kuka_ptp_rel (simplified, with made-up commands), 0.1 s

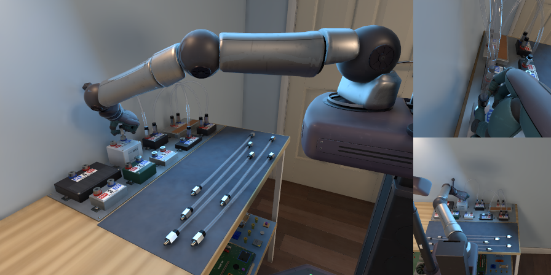R joints -28 88 -45 31 0 65 133, 783 66 100, 44 -8 -89, -16 -99 1, 5, tips 19 33 107, 18 61 109, 7 45 63, -10 43 56, -22 42 51. Torso joints 755. Base. Camera 85 650 451, 46 -79 -40, -87 -49 -3

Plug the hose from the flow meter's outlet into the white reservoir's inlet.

PTP_REL {A1 -0.02, A2 -0.02, A3 0.00, A4 0.06, A5 0.00, A6 -0.03, A7 0.00}
GRIP(0.0)
